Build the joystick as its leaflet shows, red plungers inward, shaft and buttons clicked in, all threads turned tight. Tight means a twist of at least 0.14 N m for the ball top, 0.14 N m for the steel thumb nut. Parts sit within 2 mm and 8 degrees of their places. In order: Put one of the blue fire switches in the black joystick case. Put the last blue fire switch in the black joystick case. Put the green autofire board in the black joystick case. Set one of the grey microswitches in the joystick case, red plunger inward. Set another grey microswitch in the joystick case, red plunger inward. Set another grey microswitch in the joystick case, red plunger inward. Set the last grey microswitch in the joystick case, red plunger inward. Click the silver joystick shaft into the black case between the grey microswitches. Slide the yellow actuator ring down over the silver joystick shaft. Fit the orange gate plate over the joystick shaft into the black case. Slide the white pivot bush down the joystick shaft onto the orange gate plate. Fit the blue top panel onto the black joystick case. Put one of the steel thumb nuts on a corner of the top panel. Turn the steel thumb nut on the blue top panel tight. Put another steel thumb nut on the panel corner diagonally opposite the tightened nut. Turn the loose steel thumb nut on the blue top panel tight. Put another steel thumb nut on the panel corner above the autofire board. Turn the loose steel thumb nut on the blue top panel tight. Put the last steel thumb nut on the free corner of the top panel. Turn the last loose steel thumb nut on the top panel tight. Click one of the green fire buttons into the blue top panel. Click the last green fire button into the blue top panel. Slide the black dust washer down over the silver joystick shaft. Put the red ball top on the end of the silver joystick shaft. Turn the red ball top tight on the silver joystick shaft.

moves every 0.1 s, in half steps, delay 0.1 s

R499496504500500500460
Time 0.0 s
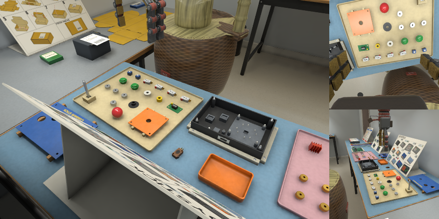C542 R479554388500600501430500572132e518430468

R497504514500512500460
R493514529500528500460
R489526551500552500500
R483536568498572500460
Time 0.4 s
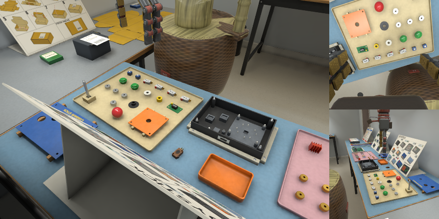C542 R478557391500600501441500580128e518430469

R480544580498584500460
R479546583500588502460
R479552583501590502460
R478558581502590500460
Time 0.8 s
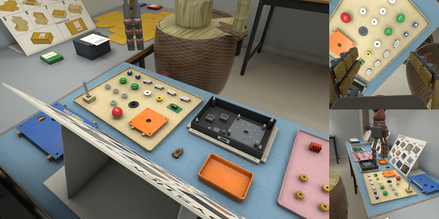C542 R475566406500600500497500600095e519430474

R479570575500584500460
R482584566500572500460
R487598552500554502460
R491604535501536502464
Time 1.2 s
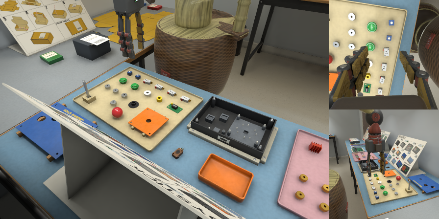C542 R470585422501600499554500584053e514434471

R495594521501520502500
R498574510
R501546504500502502500
hold
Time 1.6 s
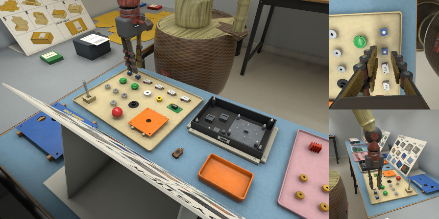C542 R470600424500600500562500579026e506439463

hold
hold
R500498502
hold
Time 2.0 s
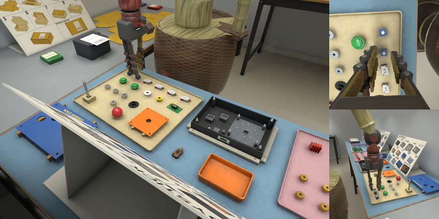C542 R470601424500600500562500578026e505440461

hold
R499496504
R499496504
hold
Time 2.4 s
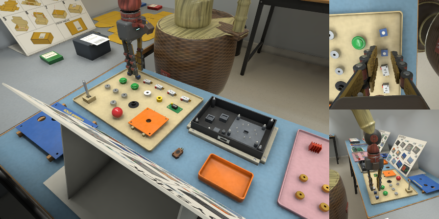C542 R470601424500600500562500579026e504440461

hold
R500508502
R501518502
R501526502
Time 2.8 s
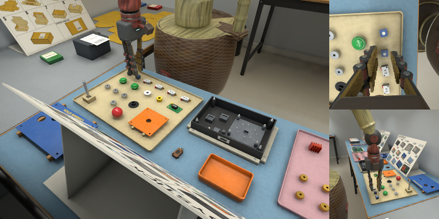C542 R470602424500600500562500579026e504440461

R501522502499498498500
R501514502
R501506502
hold
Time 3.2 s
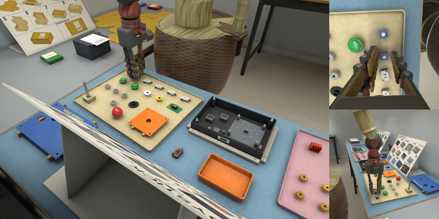C542 R470607424501600500561500579026e501443457

hold
R500498502500500502483
hold
hold
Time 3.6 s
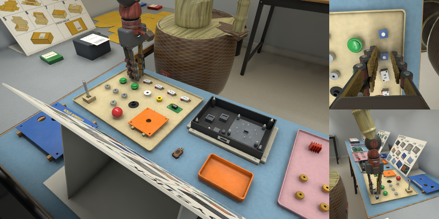C542 R470607424500600500561500579026e500443457

hold
hold
hold
hold
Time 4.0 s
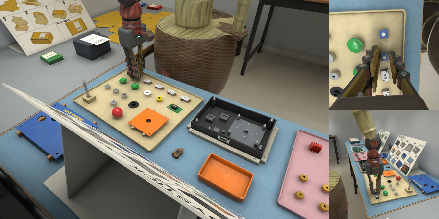C542 R470607424500600500561500579016e501443457

hold
hold
R499496504500500500494
hold
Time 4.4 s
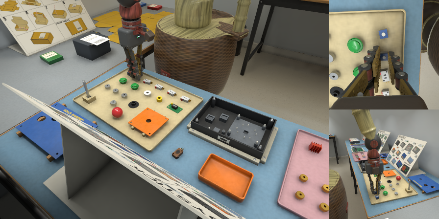C542 R470607424500600500561500579014e501443457

hold
R501498502
hold
hold
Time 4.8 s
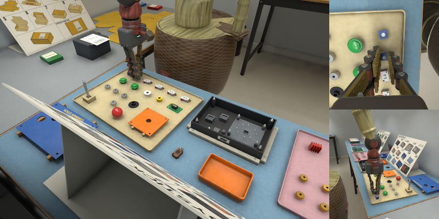C542 R470607424500600500561500579014e501443457

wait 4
R501496504
hold
hold
hold
R502474500
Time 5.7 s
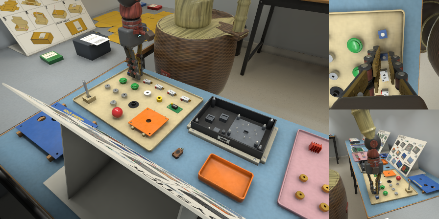C542 R470607424500600500561500579014e501443457

R509450496
R528430480
R550426463
R572440443500498498500
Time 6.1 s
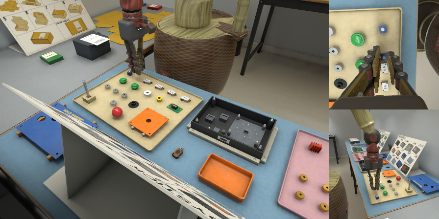C542 R473599423499600500561501579014e507439462

R589462431
R595484423499496496500
R598494421
R599498424
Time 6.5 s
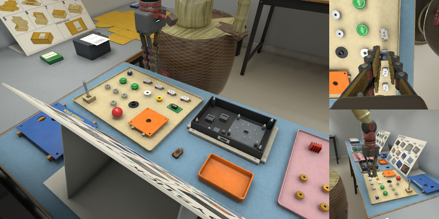C542 R489590409499600500560500580014e516436463

R599496424497498497500
R599496424
R599496424499496498500
R599498424
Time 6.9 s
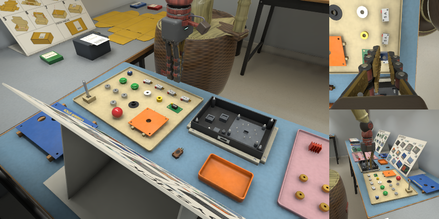C542 R508590393499600500559501581014e521437455

R597500423
R597504423497498495500
R594510426
R581522438499498498500
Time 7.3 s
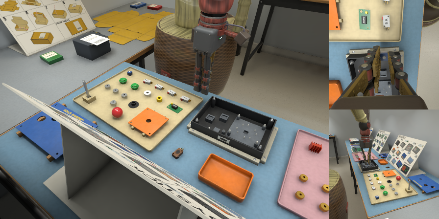C542 R528591377499600500558500582014e528440444

R563534452499498498500
R540536471
R519532488
R504522499
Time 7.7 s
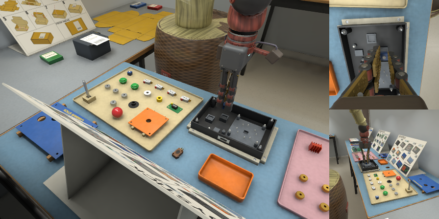C542 R542597366500600500556500583014e533446433

R500512500
hold
R501500502
hold
